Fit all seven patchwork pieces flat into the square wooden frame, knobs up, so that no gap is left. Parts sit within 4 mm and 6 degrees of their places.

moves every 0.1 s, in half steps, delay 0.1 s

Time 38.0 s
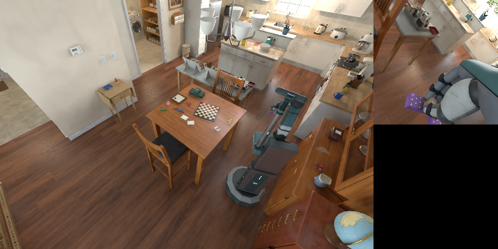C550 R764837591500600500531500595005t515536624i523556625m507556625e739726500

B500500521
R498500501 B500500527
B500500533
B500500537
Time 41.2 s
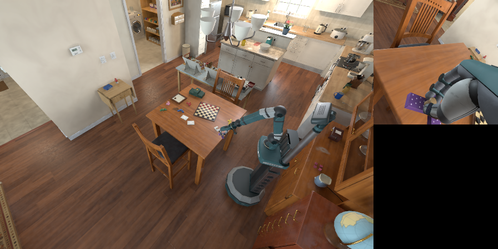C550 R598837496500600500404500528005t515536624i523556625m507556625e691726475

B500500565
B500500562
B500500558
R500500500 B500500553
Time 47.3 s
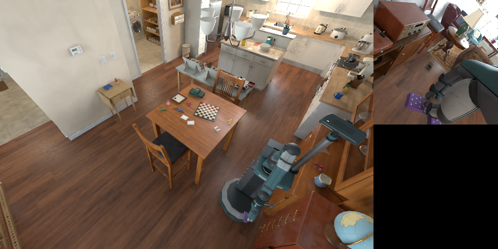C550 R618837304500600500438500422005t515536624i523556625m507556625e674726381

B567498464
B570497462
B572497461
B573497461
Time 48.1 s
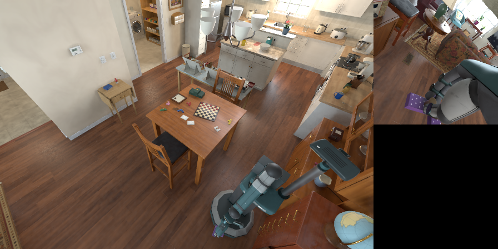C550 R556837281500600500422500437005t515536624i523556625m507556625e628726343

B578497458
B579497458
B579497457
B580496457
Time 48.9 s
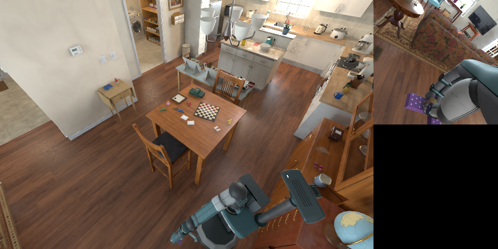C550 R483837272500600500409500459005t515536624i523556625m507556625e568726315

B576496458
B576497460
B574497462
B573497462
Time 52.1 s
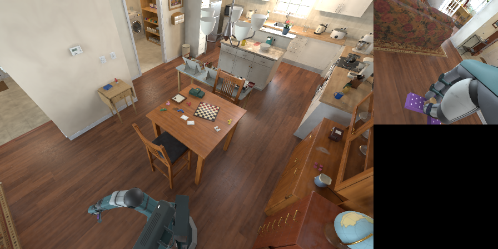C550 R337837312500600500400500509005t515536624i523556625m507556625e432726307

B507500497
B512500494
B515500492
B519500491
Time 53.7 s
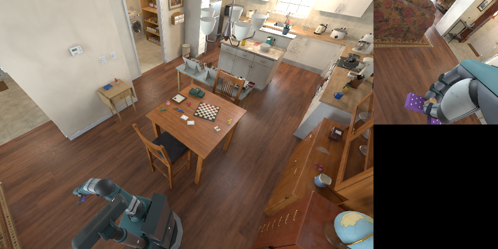C550 R293837345500600500404500528005t515536624i523556625m507556625e386726322

B562498464
B565498464
B567498461
B569497460
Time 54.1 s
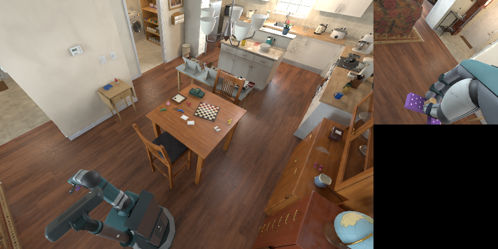C550 R273837366500600500408500538005t515536624i523556625m507556625e362726333

B570497459
B573497459
B574497458
B575497457
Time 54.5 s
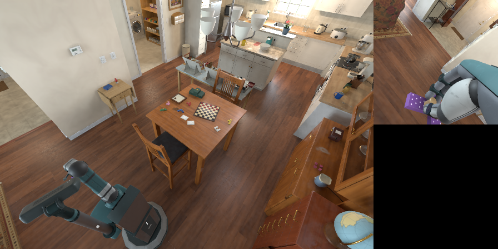C550 R253837393500600500413500549005t515536624i523556625m507556625e337726349

B577497456
B578497455
B578496455
B579496455
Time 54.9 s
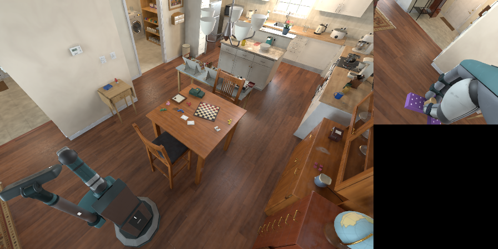C550 R234837424500600500420500560005t515536624i523556625m507556625e312726370

B579496456
B579496456
B579496455
B579496456
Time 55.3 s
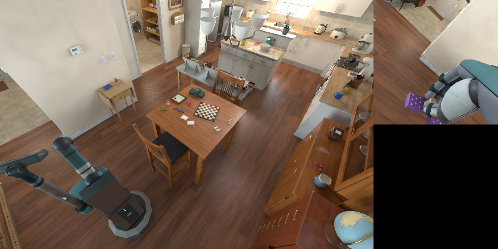C550 R219837459500600500429500570005t515536624i523556625m507556625e290726395

B579497456
B578497457
B577497456
B576496456
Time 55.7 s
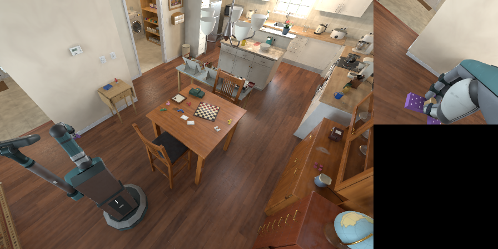C550 R209837495500600500439500579005t515536624i523556625m507556625e271726422

B574497457
B573497460
B572497460
B570497461
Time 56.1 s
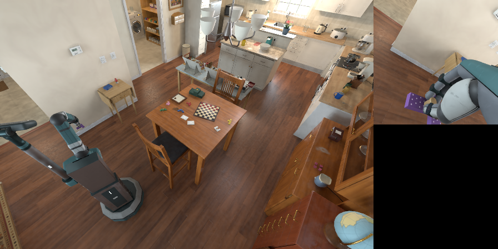C550 R205837530500600500449500586005t515536624i523556625m507556625e256726450

B568497463
B565498464
B563498465
B561498466
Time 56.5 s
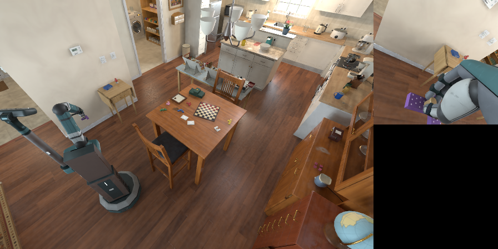C550 R204837563500600500460500592005t515536624i523556625m507556625e246726477

B558498468
B555498470
B552498472
B550499473
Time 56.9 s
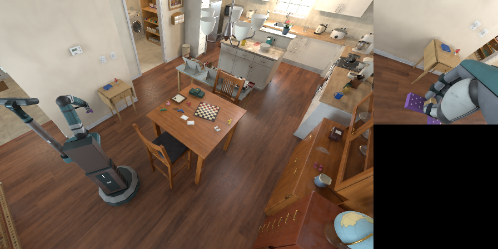C550 R207837591500600500469500595005t515536624i523556625m507556625e240726501

B546499476
R500500500 B543499477
B539499479
B536499481
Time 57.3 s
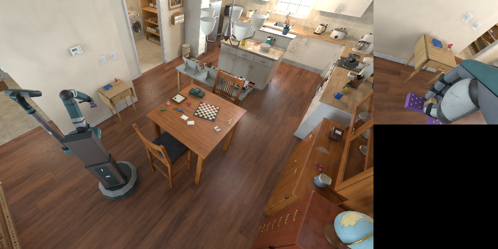C550 R211837613500600500477500597005t515536624i523556625m507556625e237726521

B532499483
B529500486
B525500488
B520500489
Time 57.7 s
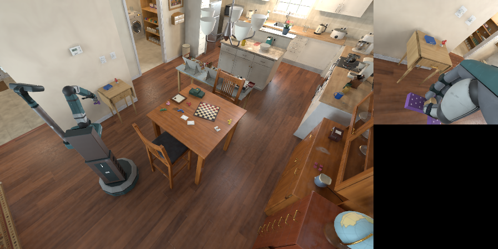C550 R215837628500600500482500598005t515536624i523556625m507556625e235726535

B516500490
B513500493
B509500494
B505500495
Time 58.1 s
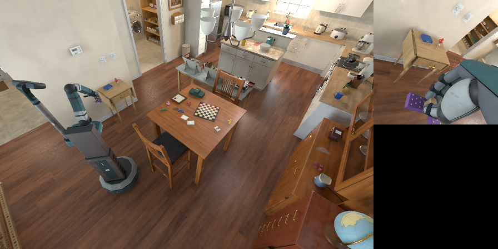C550 R217837636500600500485500599005t515536624i523556625m507556625e235726542

hold
hold
hold
R498500501
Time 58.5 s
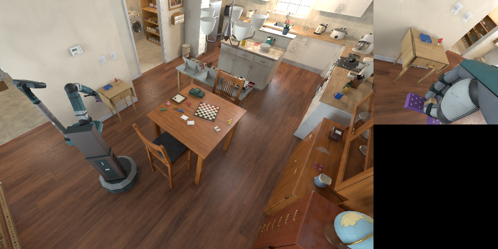C550 R217837637500600500485500599005t515536624i523556625m507556625e235726544

hold
hold
hold
hold
B503500498
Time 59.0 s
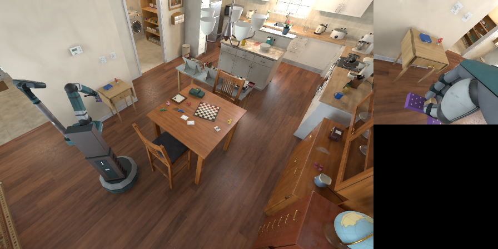C550 R217837637500600500485500599005t515536624i523556625m507556625e235726544

B507500496
B512500494
B516500492
B520500490
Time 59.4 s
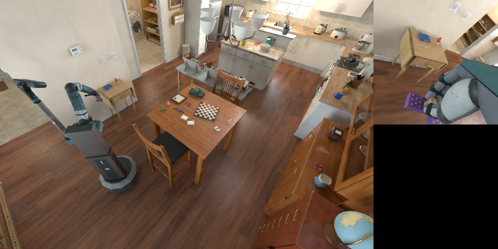C550 R219837640500600500487500599005t515536624i523556625m507556625e235726546

B523500488
B527500486
B531500483
B535500481
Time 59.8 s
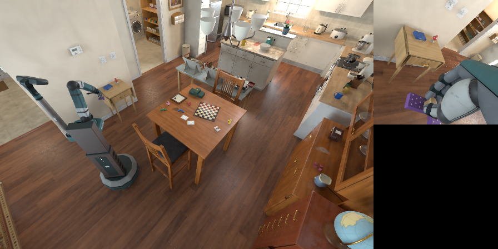C550 R222837650500600500490500600005t515536624i523556625m507556625e235726556

B538499478
B542499476
R503500501 B546499475
B549499473
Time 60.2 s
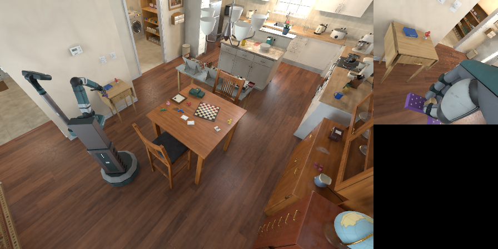C550 R229837666500600500497500600005t515536624i523556625m507556625e236726572

B552499470
B555498468
B558498466
B560498466
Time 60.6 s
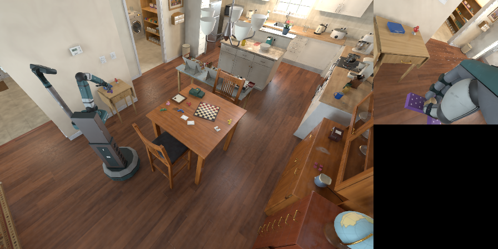C550 R239837688500600500505500600005t515536624i523556625m507556625e238726593

B563498465
B566498463
B568498461
B570497460
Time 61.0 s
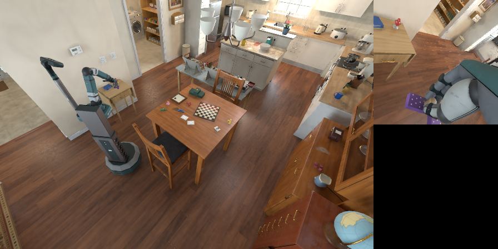C550 R255837713500600500515500599005t515536624i523556625m507556625e244726619

B572497458
B574497459
B575497458
B576497457
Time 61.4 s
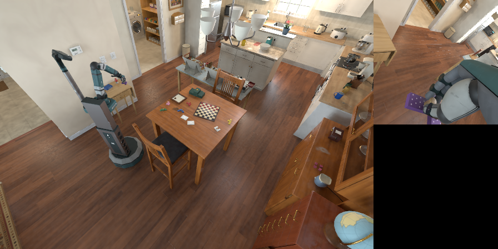C550 R276837740500600500527500596005t515536624i523556625m507556625e254726647

B577497456
B578497456
B579496455
B579496455
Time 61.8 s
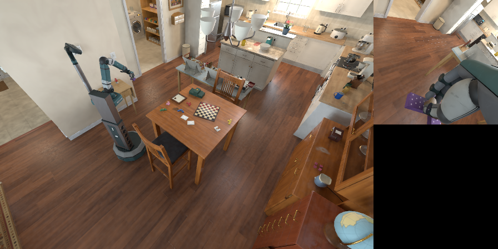C550 R302837765500600500539500592005t515536624i523556625m507556625e268726676

B579496456
B579497457
B580497456
B579496455
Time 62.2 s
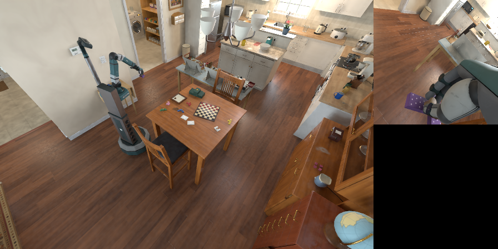C550 R332837788500600500551500586005t515536624i523556625m507556625e287726704

B578496455
B577497457
B576497459
B574497458
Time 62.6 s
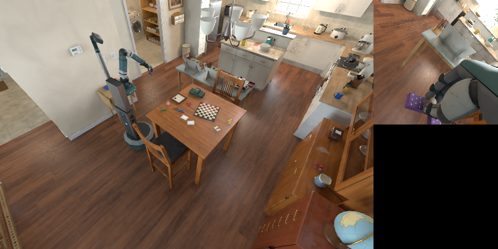C550 R364837806500600500562500578005t515536624i523556625m507556625e308726729

B574497458
B572497459
B570497461
B568497462
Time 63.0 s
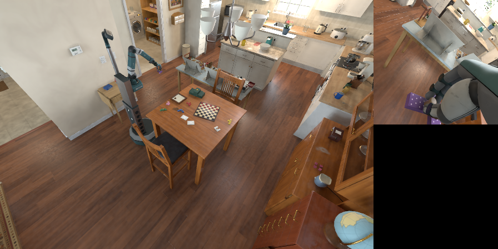C550 R397837819500600500571500570005t515536624i523556625m507556625e332726750

B565497464
B563497465
B560498468
B558498470
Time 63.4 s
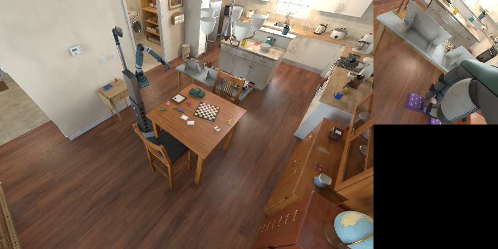C550 R427837827500600500579500562005t515536624i523556625m507556625e355726766

B555498471
B552498472
B548499475
B545499478
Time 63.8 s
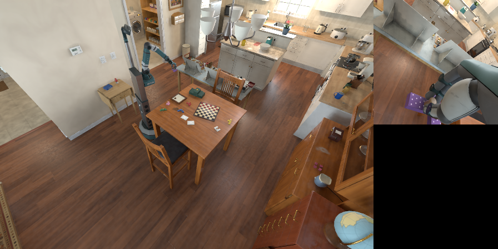C550 R454837831500600500584500554005t515536624i523556625m507556625e375726777

B542499479
B539499480
B535499482
R498500501 B531500485
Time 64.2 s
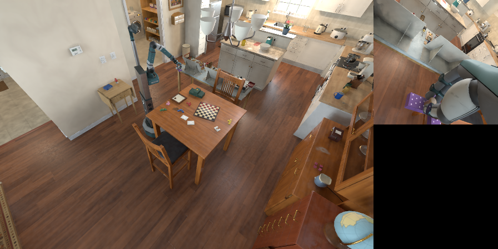C550 R474837833500600500588500548005t515536624i523556625m507556625e392726784

B527500488
B523500489
R499498498 B519500489
B515500491
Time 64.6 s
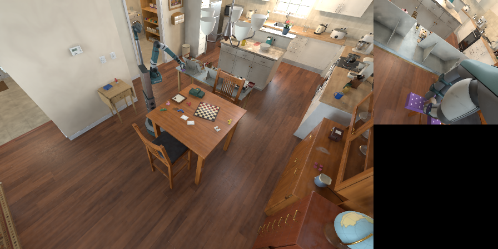C550 R487838834500600500590500544005t515536624i523556625m507556625e403726789

B511500493
B507500495
hold
B501500494
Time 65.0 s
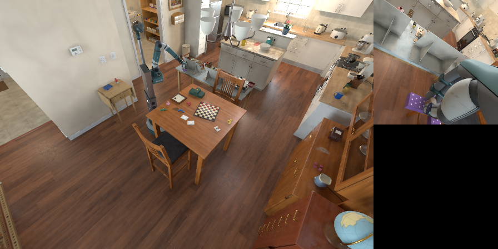C550 R492837835500600500590500543005t515536624i523556625m507556625e408726791

B500500487
B500500478
R502500499 B500500470
R502500499 B500500462
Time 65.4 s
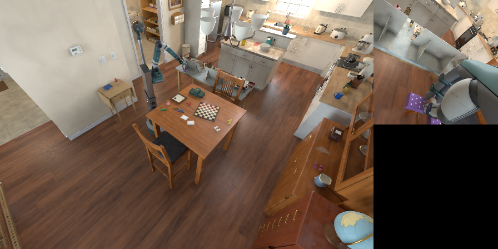C550 R494837831500600500592500540005t515536624i523556625m507556625e408726790

B500500454
B500500447
R501500497 B500500441
B500500435
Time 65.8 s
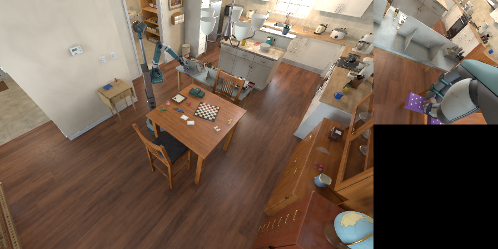C550 R500837815500600500596500528005t515536624i523556625m507556625e410726785

B499500429
B499500424
B500500420
B500500417
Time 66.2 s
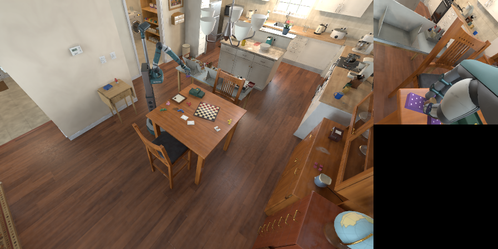C550 R506837789500600500600500508005t515536624i523556625m507556625e411726778

B500500415
B500500414
B500500413
R501500497 B499500414
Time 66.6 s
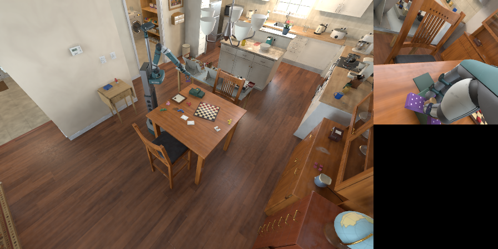C550 R506837756500600500599500483005t515536624i523556625m507556625e411726768

B499500416
B500500418
B500500422
R500500500 B500500426
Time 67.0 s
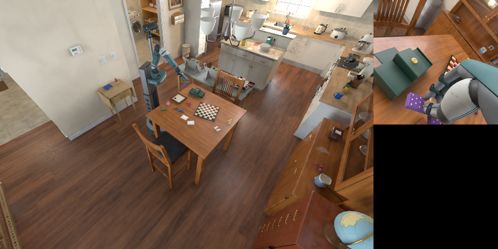C550 R497837724500600500592500460005t515536624i523556625m507556625e409726759

B500500431
Rt501506499i500498500 B500500436
B500500442
R500500500 B500500450
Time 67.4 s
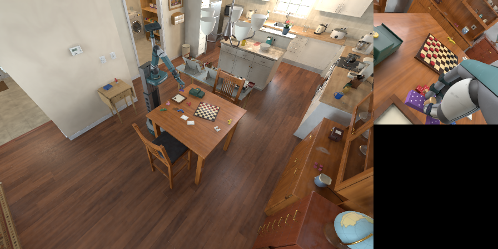C550 R485837700500600500582500442004t515536624i524557625m507554625e405726752

Ri499494499 B500500457
B499500466
B499500474
R501500502 B500500483
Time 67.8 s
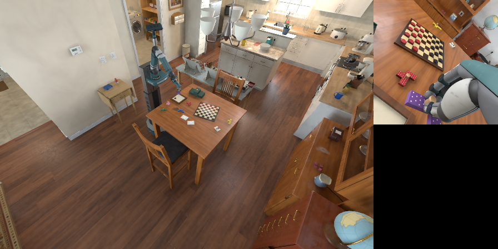C550 R474837687500600500573500432003t515538624i525557626m507554624e402726749

B500500491
hold
hold
hold
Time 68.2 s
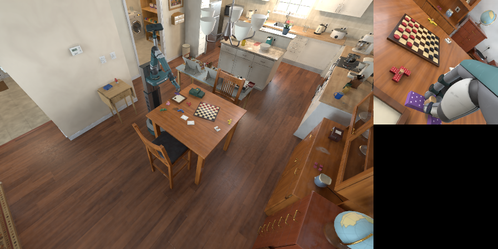C550 R472838684500600500571500430003t515537624i525557626m507554624e401726748

hold
B503500500
B511500500
B521500500
